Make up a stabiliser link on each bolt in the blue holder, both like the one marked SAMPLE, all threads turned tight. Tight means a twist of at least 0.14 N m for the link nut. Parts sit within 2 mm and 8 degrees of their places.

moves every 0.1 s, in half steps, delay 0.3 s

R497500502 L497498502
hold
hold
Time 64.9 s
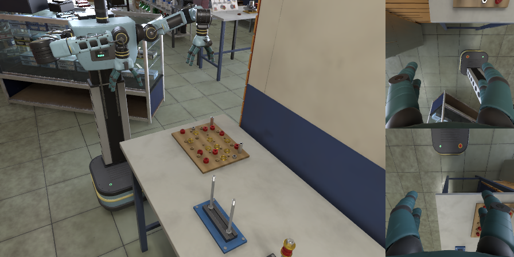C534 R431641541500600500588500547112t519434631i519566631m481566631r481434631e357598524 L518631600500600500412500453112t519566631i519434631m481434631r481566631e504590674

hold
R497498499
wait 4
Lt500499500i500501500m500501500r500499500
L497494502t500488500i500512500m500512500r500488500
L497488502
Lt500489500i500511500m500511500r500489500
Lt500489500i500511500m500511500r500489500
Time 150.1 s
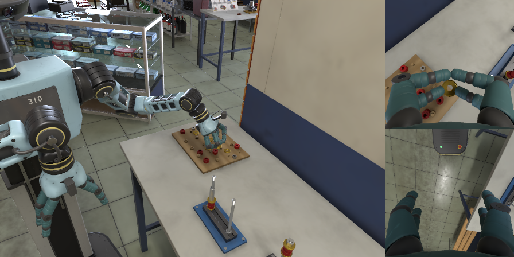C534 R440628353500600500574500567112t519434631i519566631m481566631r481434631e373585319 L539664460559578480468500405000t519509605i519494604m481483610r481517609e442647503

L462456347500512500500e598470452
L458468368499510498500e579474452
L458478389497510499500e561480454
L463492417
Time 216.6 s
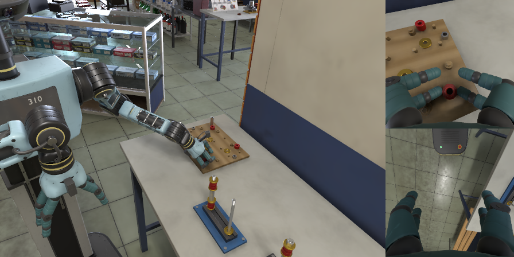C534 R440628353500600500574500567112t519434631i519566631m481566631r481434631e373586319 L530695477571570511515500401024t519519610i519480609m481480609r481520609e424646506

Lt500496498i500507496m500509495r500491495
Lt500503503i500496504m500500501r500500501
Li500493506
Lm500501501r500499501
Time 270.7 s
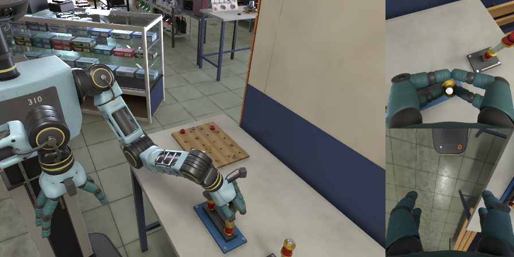C534 R440628353500600500574500567112t519434631i519566631m481566631r481434631e373585319 L544664387562578508513500401000t519509605i519494604m481483609r481517609e463653436

Lt500513504i500484505m500490502r500509502
Lm500492502r500508502
Lt500503500m500496501
Li500498500
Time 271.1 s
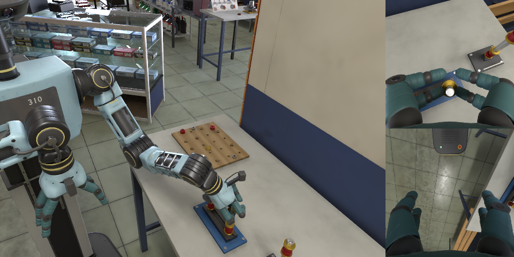C534 R440628353500600500574500567112t519434631i519566631m481566631r481434631e373585319 L544667388562578508513500401018t519518608i519484608m481482608r481518608e463653437

hold
hold
L498480501
L498460501t500499500i500501500
L498432501t500498499i500504499m500504499r500497499
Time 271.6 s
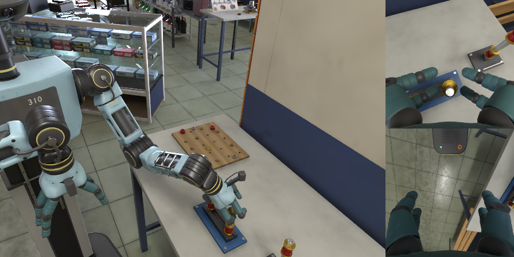C534 R440628353500600500574500567112t519434631i519566631m481566631r481434631e373585319 L544667388562578508513500401035t519526610i519474610m481474610r481526610e463653437

L498410504t500499499i500501499m500501499r500499499
L501388521500502500500t500498499i500503498m500504498r500496498
L503378546501504497500t500501500i500499500m500499500r500500499e540470500
L508394590500508496500e537486536
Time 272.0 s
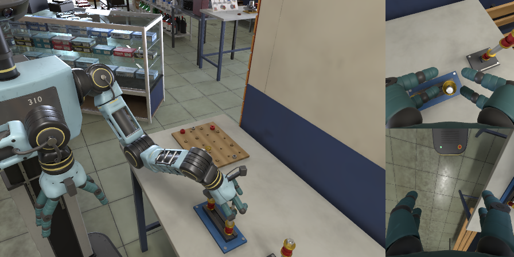C534 R440628353500600500574500567112t519434631i519566631m481566631r481434631e373585319 L544658388562578508513500401032t519524609i519476609m481476610r481524610e464651434

L513420632501512494500
L512458663500514493500
L508484680502516492500
L499508685502516492500
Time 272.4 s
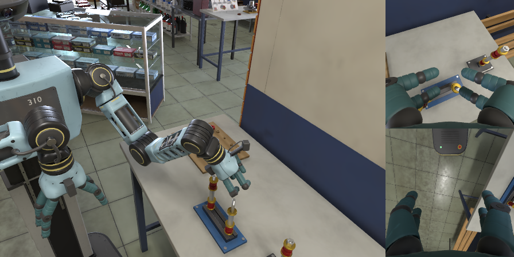C534 R440628353500600500574500567112t519434631i519566631m481566631r481434631e373585319 L545642398564577505509499400033t519525609i519476609m481476609r481524609e470649438

L492520688504516491500e442544625
L483532686504516491500e421542619
L475540684502516489500e405538608
L466546681501516490500e391532593
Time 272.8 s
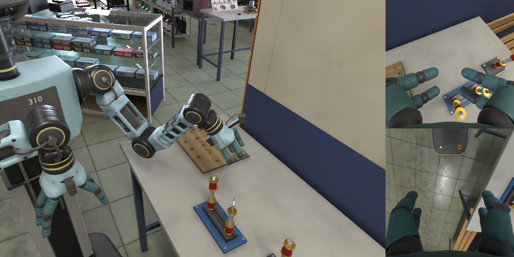C534 R440628353500600500574500567112t519434631i519566631m481566631r481434631e373585319 L546641423567574499500498400033t519525609i519476609m481475609r481524609e467654451

L457550679501516490500
L451556676502516492500
L444560673504516491500
L437564668502516492500
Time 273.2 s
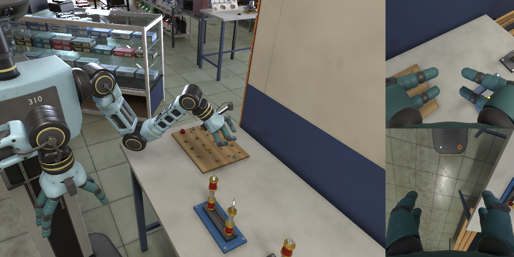C534 R440628353500600500574500567112t519434631i519566631m481566631r481434631e373585319 L543648451570571492490498400033t519525609i519476609m481475609r481524609e453661469

L429566664501514490500
L422568661501514490500
L415570656499514491500
L410572652499514491500
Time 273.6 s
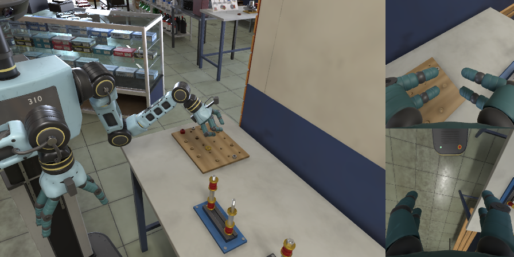C534 R440628353500600500574500567112t519434631i519566631m481566631r481434631e373585319 L535657477572568485480499402033t519525609i519476609m481475609r481524609e434663478

L405574646499514491500
L406574636499514491500
L409572622500512493500
L419566604498510494500
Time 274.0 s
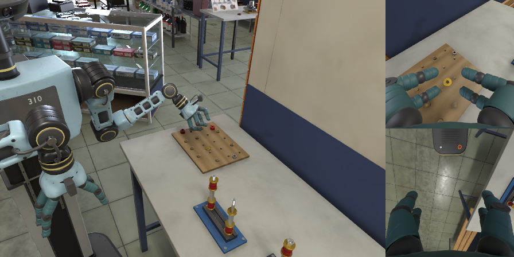C534 R440628353500600500574500567112t519434631i519566631m481566631r481434631e373585319 L521670504574564477471499404033t519525609i519476609m481475609r481524609e416660483

L431560582500508496500
L448550559
L464542540502504499500
L478528521500502500500
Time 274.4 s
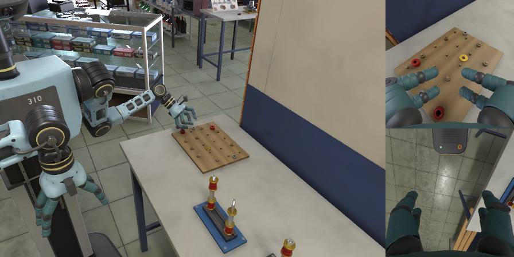C534 R440628353500600500574500567112t519434631i519566631m481566631r481434631e373585319 L509680520574561472465499406033t519525609i519476609m481475609r481524609e411658485

L488514510
hold
hold
hold
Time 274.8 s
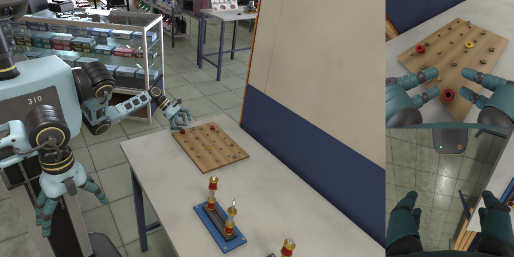C534 R440628353500600500574500567112t519434631i519566631m481566631r481434631e373585319 L504687526574560470463500407033t519525609i519476609m481475609r481524609e410657487

L498510501
L498520501
L498532501
L498536501
L498530501
